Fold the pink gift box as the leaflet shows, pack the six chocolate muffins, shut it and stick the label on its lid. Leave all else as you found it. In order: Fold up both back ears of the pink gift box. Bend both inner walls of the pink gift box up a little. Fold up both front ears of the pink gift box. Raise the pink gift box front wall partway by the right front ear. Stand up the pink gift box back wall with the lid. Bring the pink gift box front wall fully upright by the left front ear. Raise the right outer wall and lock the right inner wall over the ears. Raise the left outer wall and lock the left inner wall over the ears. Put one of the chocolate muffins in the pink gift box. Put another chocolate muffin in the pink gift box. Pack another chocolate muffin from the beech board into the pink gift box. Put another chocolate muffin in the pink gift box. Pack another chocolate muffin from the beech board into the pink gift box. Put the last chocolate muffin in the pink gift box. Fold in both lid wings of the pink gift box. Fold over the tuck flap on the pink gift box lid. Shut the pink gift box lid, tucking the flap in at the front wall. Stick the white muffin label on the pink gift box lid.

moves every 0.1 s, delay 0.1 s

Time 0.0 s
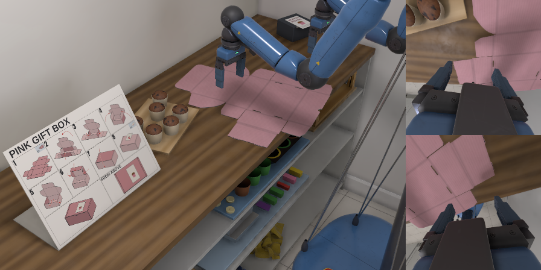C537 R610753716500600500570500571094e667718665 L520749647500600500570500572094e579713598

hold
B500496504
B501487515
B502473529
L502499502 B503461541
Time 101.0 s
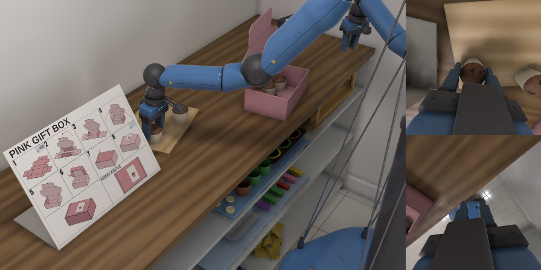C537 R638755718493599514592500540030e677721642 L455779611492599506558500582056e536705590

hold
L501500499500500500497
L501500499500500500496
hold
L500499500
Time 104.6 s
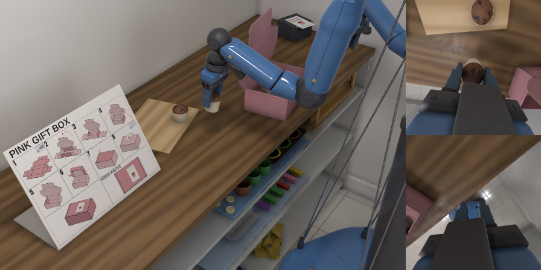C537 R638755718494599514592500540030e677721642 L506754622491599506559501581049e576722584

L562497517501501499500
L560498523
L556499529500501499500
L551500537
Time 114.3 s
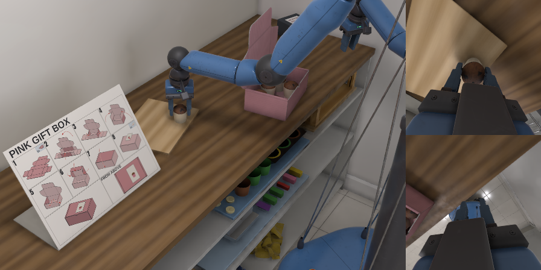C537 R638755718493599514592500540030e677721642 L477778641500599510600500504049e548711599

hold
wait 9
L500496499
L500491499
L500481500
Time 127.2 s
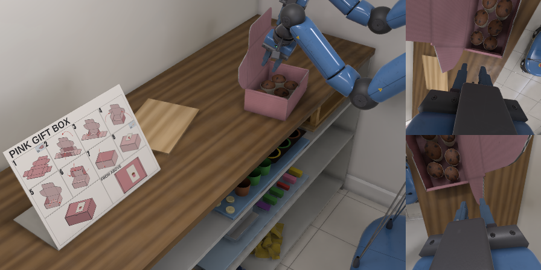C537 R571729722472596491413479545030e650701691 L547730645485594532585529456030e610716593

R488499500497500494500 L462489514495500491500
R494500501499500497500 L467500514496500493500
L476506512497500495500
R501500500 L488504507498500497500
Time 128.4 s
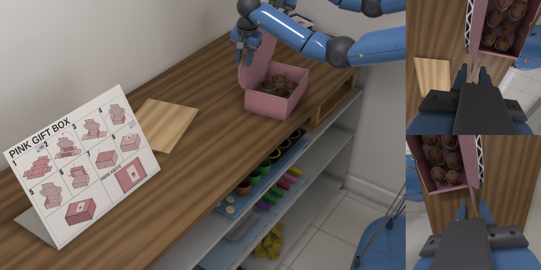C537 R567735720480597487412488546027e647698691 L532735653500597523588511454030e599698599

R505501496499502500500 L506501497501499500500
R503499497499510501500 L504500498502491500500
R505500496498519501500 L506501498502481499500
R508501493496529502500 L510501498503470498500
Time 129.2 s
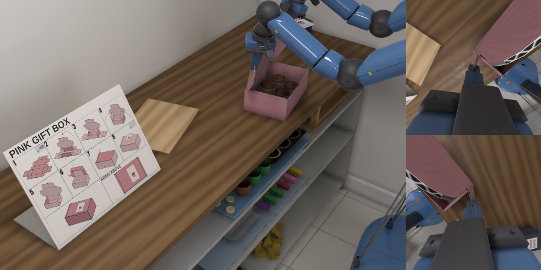C537 R574737715471596496453490588002e656714684 L541737651487596526599510512002e609714595

R502501485495543502500 L513502507505457497500
R500500485495542502500 L512501510505458497500
R499500486495541503500 L511500510505460498500
R500501486497536506500 L511502508506464501500
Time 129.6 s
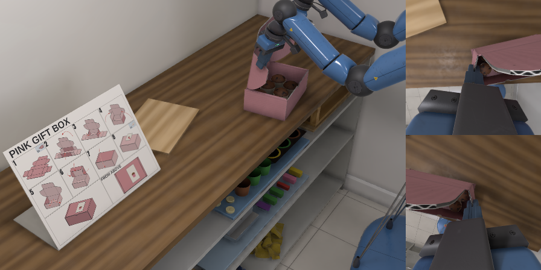C537 R575738707470595510524497597002e658720675 L547738654474595519566503575002e618719599

R503504487499530510500 L512504506508470505500
R509508488502521515500 L515508501511479511500
R514512488506512520500 L519513495512488516500
R519517489510505523500 L520518491513495521500
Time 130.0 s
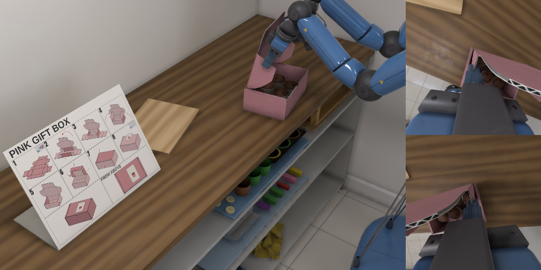C537 R577741702459587525559505581002e671732666 L553741656455587519532495595002e631730594

R520521491512500524500 L520522489512500524500
R519524493515496525500 L518525488510504527500
R517525495517494524500 L514526489508506528500
R514524497516495520500 L510525491506505525500
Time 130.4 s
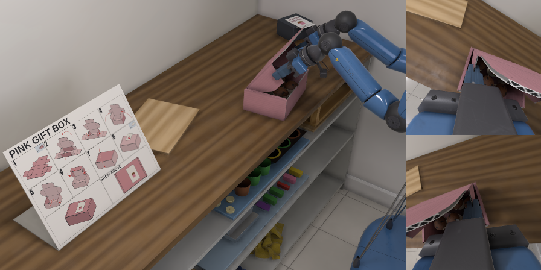C537 R585750698430559540555509583002e702745656 L561750651427559534537492593002e655744572

R510522499514496516500 L507523493505504521500
R505517500510497512500 L504518495504503515500
R503512500506499508500 L502513497502501510500
R501507501503500504500 L501508499501500505500
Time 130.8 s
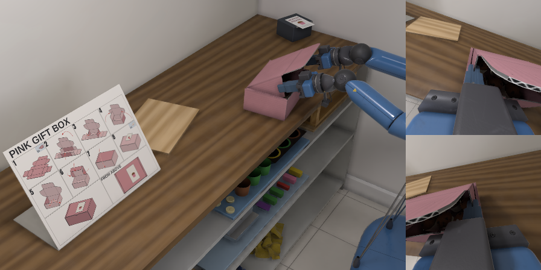C537 R589758697417533544548504588002e716746653 L564758649416533543544496590002e664746562

hold
hold
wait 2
R500499500500500500500
R501499500
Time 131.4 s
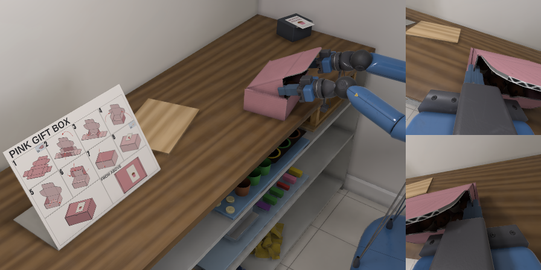C537 R589759697416531544548503588002e716746653 L564759649415531543544497590002e664746562

hold
R501498500
hold
L500500499500500500500
R500499500500500500514 L500500499500500500514
hold
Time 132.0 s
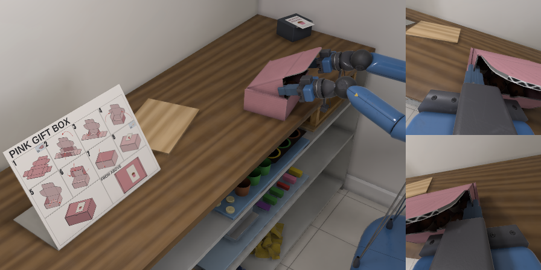C537 R589759697416531545547502588002e716746653 L564759649415531543545497589002e664746562

hold
hold
R503499499 L502498499
R514494494500500499500 L514493494499500500500
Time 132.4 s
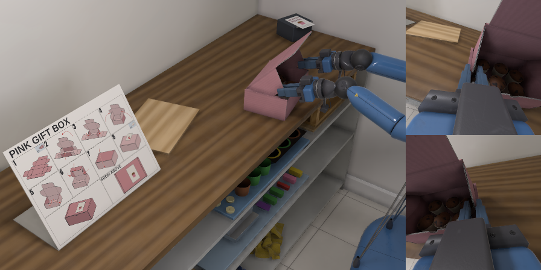C537 R589759697416531545548502588016e716746653 L564759649415531543544497590016e664746562

R525488488501498498500 L523488488497502500540
R526487484505496496500 L513489486493508502540
R520489483509494495500 L497492488489514505540
R516491483510492494500 L487494490488516507534
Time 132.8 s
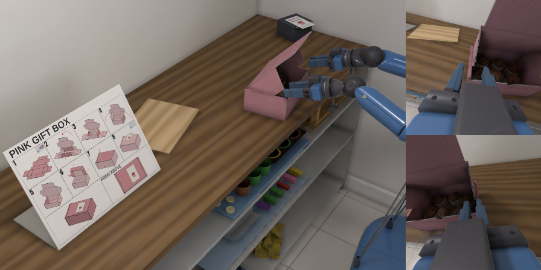C537 R598754691416533543544496590016e724746651 L569756644418533547552505585052e668746556

R514492484510492494500 L485496491488517507500
R515491484511492494500 L486496491487517507500
R517490483511492494500 L487495491486518508500
R518490483511492494500 L488494491486519508500
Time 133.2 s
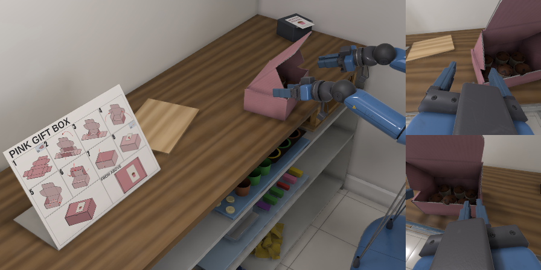C537 R605750684414534538531478592016e732745650 L563754640429535561570526567078e669746556

R517490482511491494524 L488495491486519508500
R514487479515489492500 L485498495484522509500
R512483475520485489500 L480501499480527511500
R505481474524482487500 L476505506477531513500
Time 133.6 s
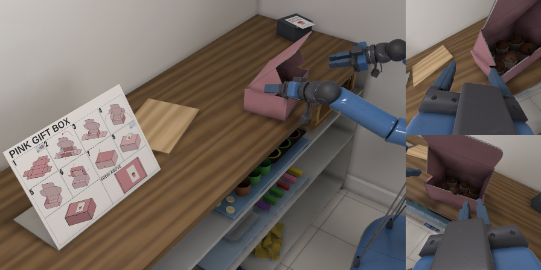C537 R612745675413537532513456589025e740743651 L557752637445542572581548533078e661746560

R493479475528479485500 L474512518475533514500
R483478477531477483500 L472518528474534514500
R478478478532476482500 L471521532473535514500
R476478481529478484500 L472521531474534514500
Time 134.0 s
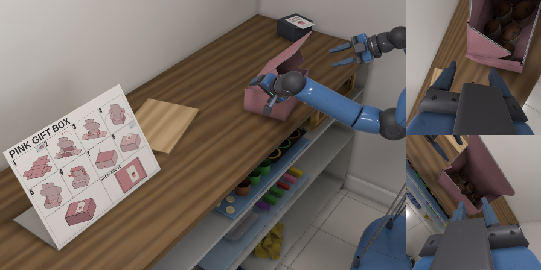C537 R608736664415548522473425560040e731745653 L545758646472561574569566471078e637740570

R476480485520484486500 L476521528476531513500
R476482488513489488500 L480521524479527512500
R472482491505493489500 L491526519487517508500
R467482494498497490500 L502531512495506503500
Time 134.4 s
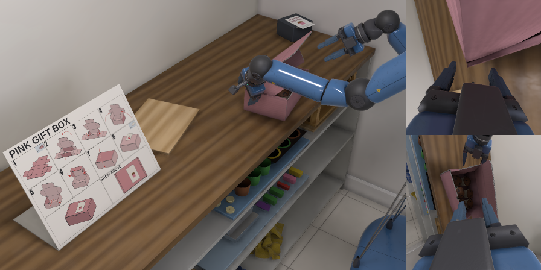C537 R597727658422560517446421529040e706745652 L535767658489580560534559427078e614723585

R464481495495500490500 L505524506
R466482495495500491500
R478488497497500494500
hold
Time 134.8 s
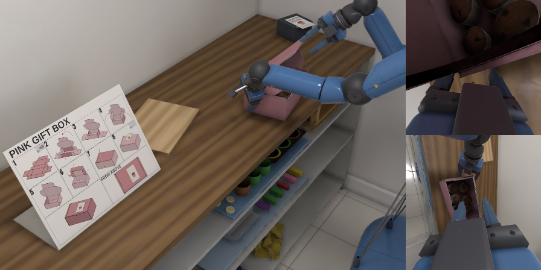C537 R582720656431571512435431533040e679737651 L536775660490581558531558425078e612720588

hold
hold
hold
hold
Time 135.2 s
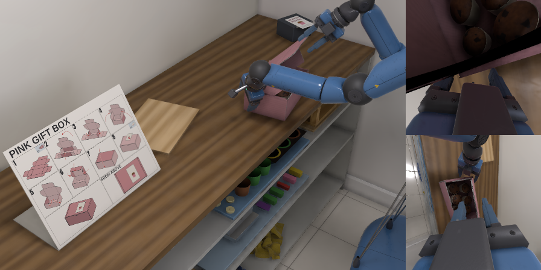C537 R582719656431572512435432533040e676736651 L537775660489581558531558425078e612721588

R499501499
R499501499 L499500500
hold
hold
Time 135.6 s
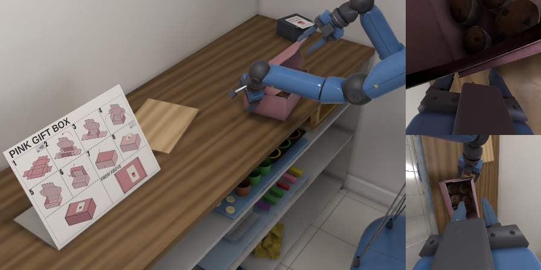C537 R581720656431572512435432533040e676736651 L536775660490581558532558425078e612720588

R500500500
hold
R495505502
R484516508500499501500
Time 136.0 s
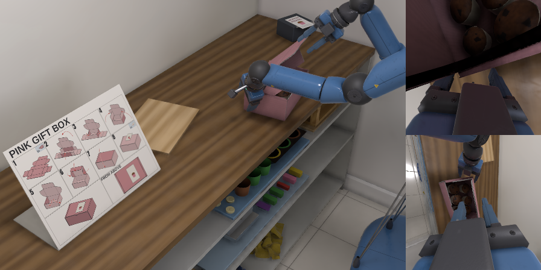C537 R580721656431572512435432533040e676736651 L536775660490581558532558425078e612720588

R479522512500499501460
R483519510 L501500500500499500500
R489511505 L501500499
R496504502
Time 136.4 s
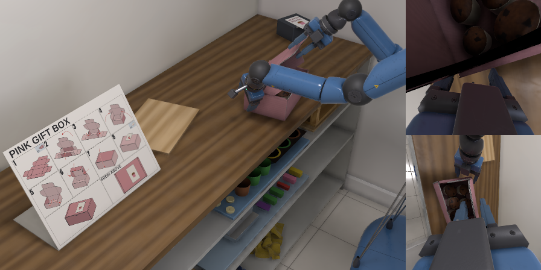C537 R573729661431571511435431533017e677736653 L536775660489581558532558425078e613721588

R501502499503500507500
R503505498510500520500
R504508498514500529500
R504509499516501532500
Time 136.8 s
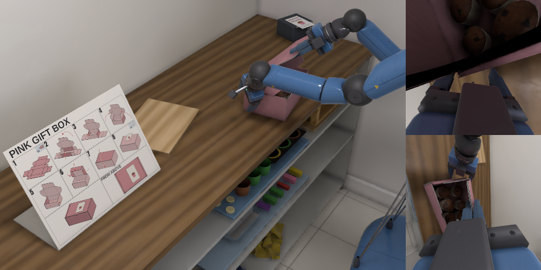C537 R574730660419555518450418526006e685740652 L536775660489581558532558425078e613721588

R502509501516501531500
R501507500512500524500
R500505500508500516500
R498503500506500511500
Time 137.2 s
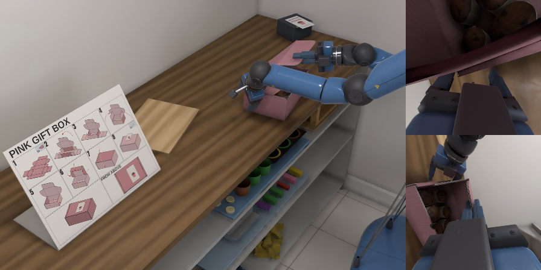C537 R575734660405517526485401508006e707745651 L536775660489581558532558425079e613721587

R498503501505500510500 L500501500
R498503501505500510500
R499503501505500510500
R499503501505500510500
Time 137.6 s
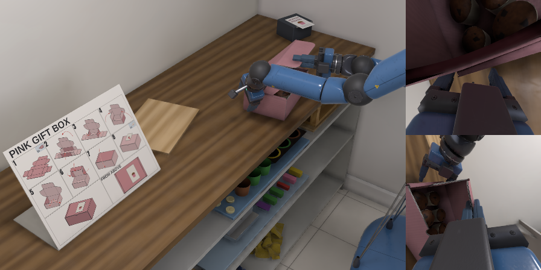C537 R575735660404498526501400499006e710746652 L536775660489581558532558425079e612721588

R498503501505500510500
R498503502505500510500
R498503502505500510500
R497503502504500509500
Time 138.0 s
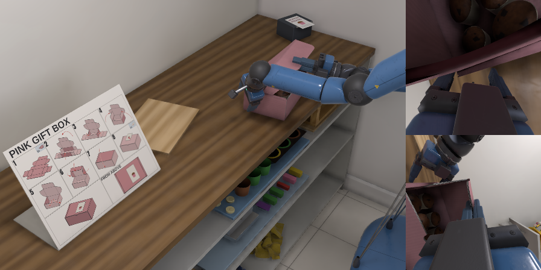C537 R574737660405483525516402492006e710746652 L536775660489581558532558425079e612721588

R497502502504500509500
R497502502504500509500
R497502502504500510500
R497502502505500510500
